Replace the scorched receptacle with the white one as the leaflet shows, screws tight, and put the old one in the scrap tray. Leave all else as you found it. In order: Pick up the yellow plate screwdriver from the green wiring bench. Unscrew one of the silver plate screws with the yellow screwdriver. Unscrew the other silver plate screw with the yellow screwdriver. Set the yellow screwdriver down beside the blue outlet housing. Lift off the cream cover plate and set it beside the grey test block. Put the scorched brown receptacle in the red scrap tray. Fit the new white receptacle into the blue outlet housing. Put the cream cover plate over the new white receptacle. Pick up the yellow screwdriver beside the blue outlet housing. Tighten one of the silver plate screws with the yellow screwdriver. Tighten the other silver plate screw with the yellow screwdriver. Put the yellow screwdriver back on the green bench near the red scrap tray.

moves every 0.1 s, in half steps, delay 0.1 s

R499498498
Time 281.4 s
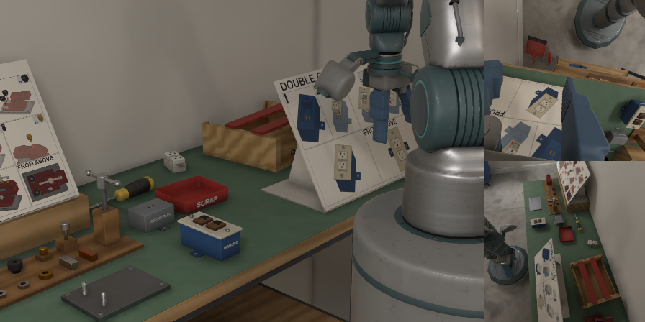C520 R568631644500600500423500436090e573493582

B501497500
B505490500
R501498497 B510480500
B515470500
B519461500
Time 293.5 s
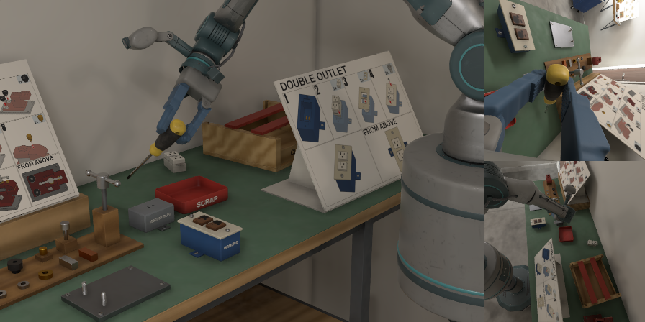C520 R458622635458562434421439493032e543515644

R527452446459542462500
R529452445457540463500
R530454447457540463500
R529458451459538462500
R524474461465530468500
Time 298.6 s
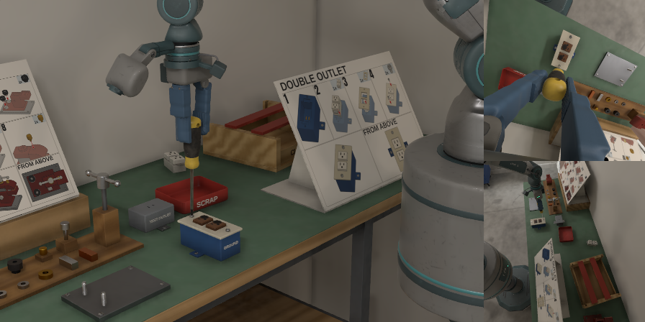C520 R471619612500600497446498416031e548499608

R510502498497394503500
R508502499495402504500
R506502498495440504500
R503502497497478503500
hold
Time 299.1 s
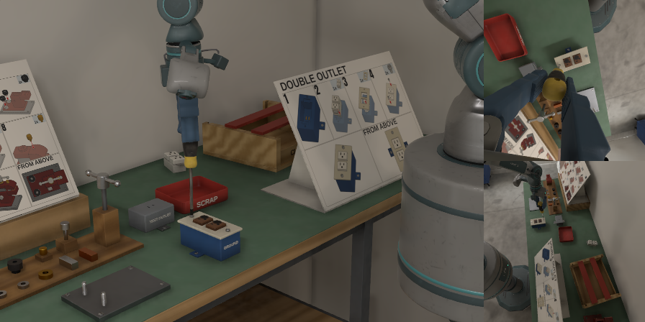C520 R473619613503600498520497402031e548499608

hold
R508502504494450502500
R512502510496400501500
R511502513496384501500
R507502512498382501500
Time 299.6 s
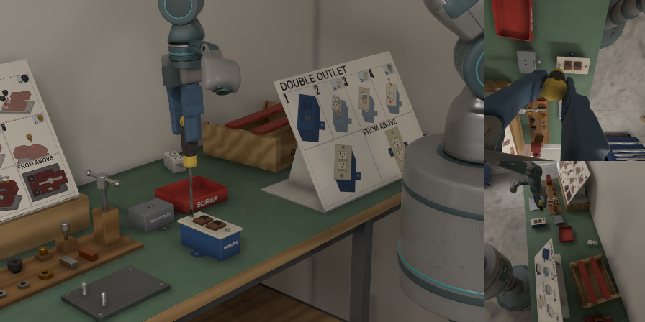C520 R474619614504600498563496423031e549499609

R503502509500382500500
R502502510501382502500
R499502509501382502500
R496502508501382502500
R496502506499382503500
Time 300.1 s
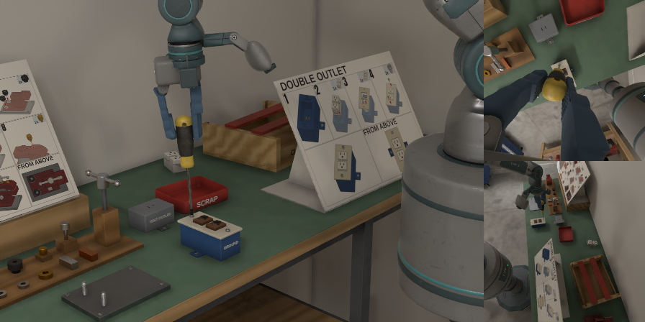C520 R474619617505600502597495523031e548499609

R493502505499382503500
R492502503499382503500
R492502501499390503500
R497502499499432503500
R501502497499476504500
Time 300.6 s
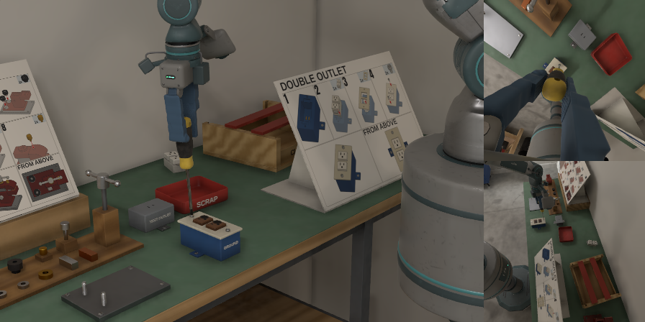C520 R471619618501600505528495596031e548499609

hold
hold
R504494501498520501500
R509486501499542503500
R513484500499572503500
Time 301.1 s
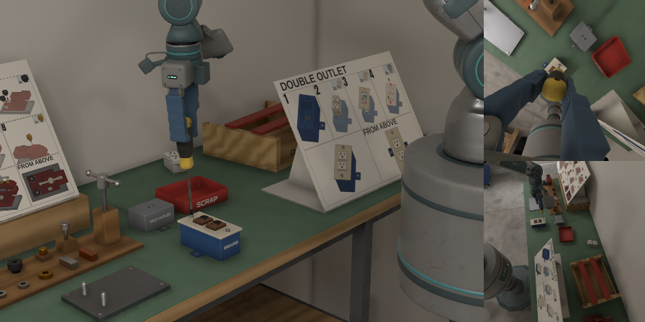C520 R471619618501600504534495594031e549499609

R514490497500594500500
R511496494499604498500
R510498492499606498500
R510496492500606500500
R509496490500606500500
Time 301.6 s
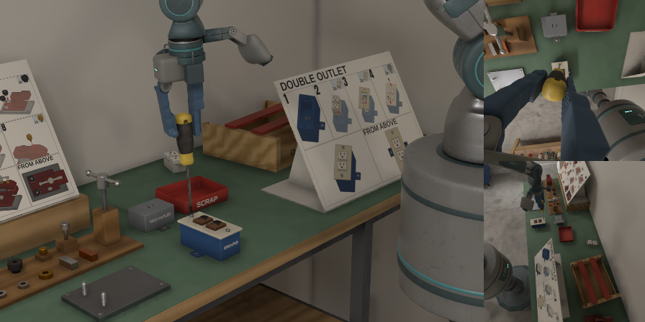C520 R474617617504600503595496530031e550498609

R507496489500606500500
R503496490498604501500
R501496491498604501500
R501498491498606501500
R498498490500608500500
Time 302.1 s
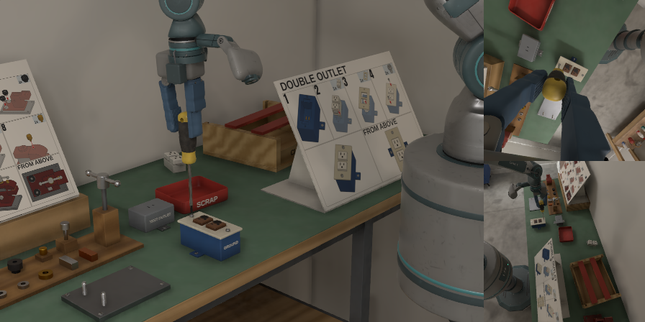C520 R474617615504600498576496435031e550498609

R497496491500606500500
R494496494500606500500
R492496496501606502500
R493498498501606502500
R494498500501606502500
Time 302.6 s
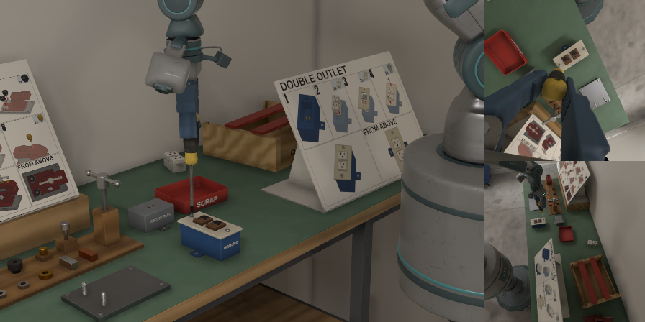C520 R472617613501600496484496401031e550498609

R494496502501606502500
R495496504501606502500
R496496506501606502500
R496496508500606500500
R496496508502608499500
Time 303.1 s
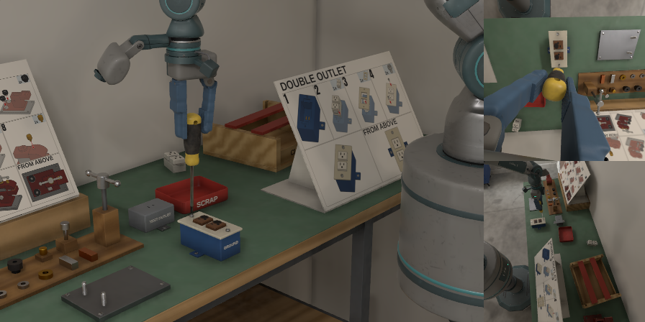C520 R470617614497600497407496462031e550498609

R499496509503600501500
R502496506503560501500
R504496501500520500500
hold
R502498499500500500500
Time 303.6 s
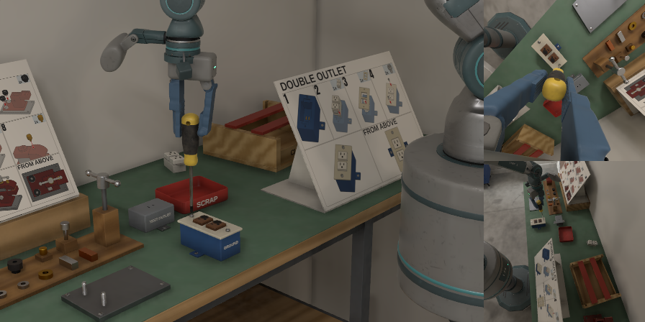C520 R469617615496600499402496520031e550498609

hold
R504498501500504500500
R505506502500520500500
R503512503500526500500
R503510497500476500500
R505502490500416500500
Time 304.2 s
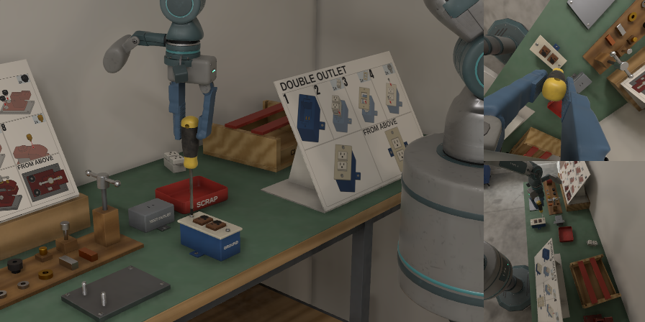C520 R469619616496600500405496531031e549498609

R507502489500386500500
R509502490500382500500
R510502492500382500500
R512502493500380500500
R514502497498380501500
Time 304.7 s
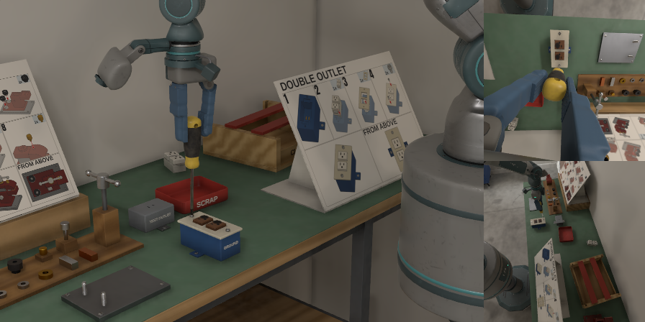C520 R470619613498600497421496439031e549499609

R515502499498382501500
R513502502500382500500
R511502502500390500500
R507504502500432500500
R504504501500476500500
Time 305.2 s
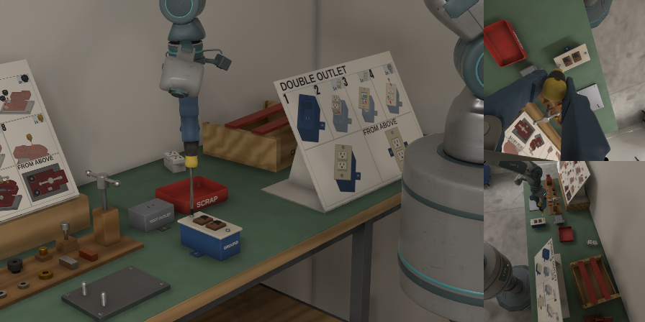C520 R473619613502600496518496402031e549499609

R504504499
hold
R504504501501490502500
R508502504500450500500
R509502507500408500500
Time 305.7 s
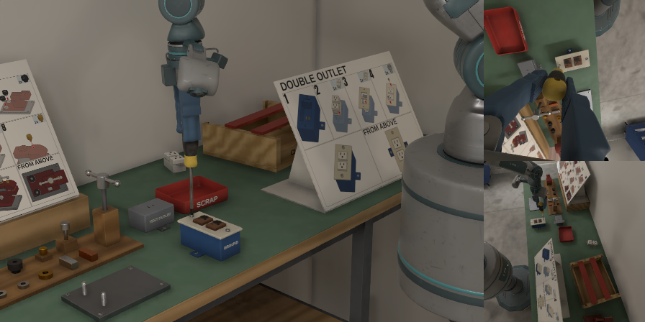C520 R473619613503600497531496405031e549499609

R510502509500390500500
R507502508500386500500
R505502509500384500500
R502502510500384500500
R499502509500386500500
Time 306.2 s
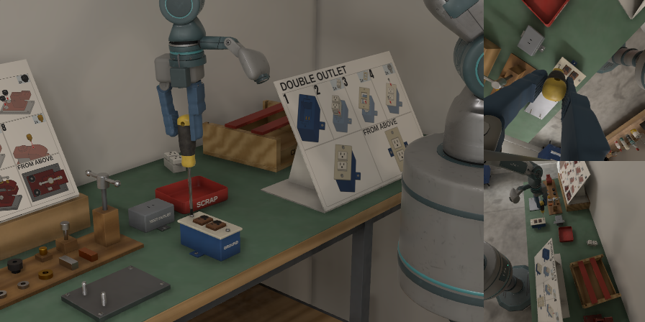C520 R474619616505600500596496473031e549499609

R498502507501386502500
R498502505501384502500
R496502506501384502500
R492502503500386500500
R494502502500396500500
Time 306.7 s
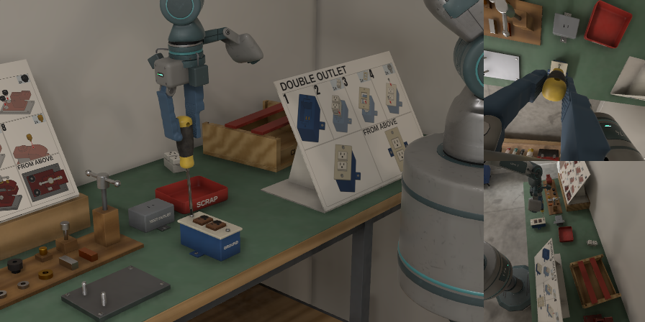C520 R473619618502600504568496573031e549499609

R500494500501452502500
R506486500501518502500
R510484498500566500500
R511490496500594500500
R511496494500604500500
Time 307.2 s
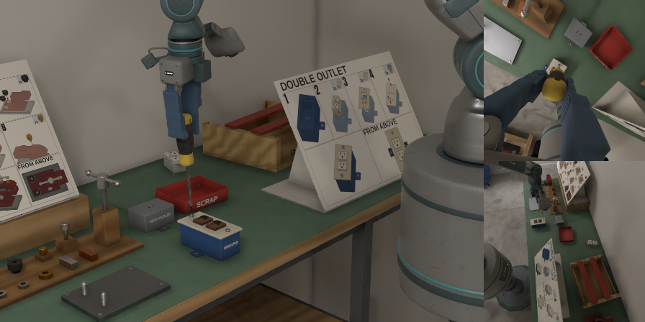C520 R472617618501600504553496585031e550498609

R512498491500606500500
R510498492499606498500
R507496491498606501500
R505496492498606501500
R505496490500606500500
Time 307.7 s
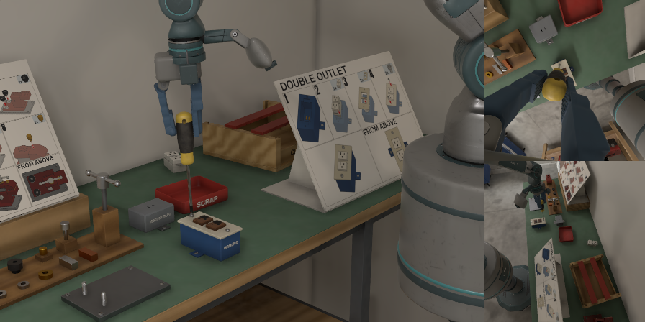C520 R474617616504600502600496500031e550498609

R503496490500606500500
R500498489498606501500
R498498490498606501500
R495496493500606500500
R494496494501606502500
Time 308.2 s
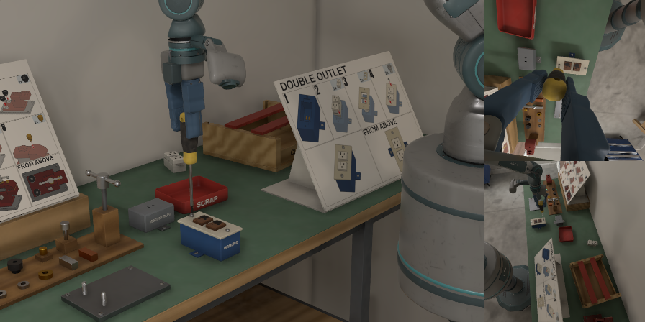C520 R474617614504600497552495415031e550498609

R494498496501606502500
R495496498501606502500
R494496500501606502500
R494496502501606502500
R494496502501606502500
